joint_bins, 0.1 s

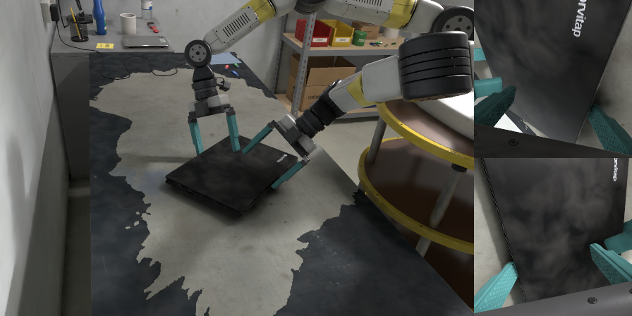R joints 26 73 24 57 -6 65 -55, 709 -190 749, -13 49 -86, -65 61 45, 110. L joints 12 80 49 118 38 -76 -19, 618 -81 752, 69 -1 -72, -44 78 -44, 110. Camera 990 709 1323, -30 -79 -54, -95 30 9

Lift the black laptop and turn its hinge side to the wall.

128 132 128 123 128 132 127 255 129 129 128 127 128 129 128 255
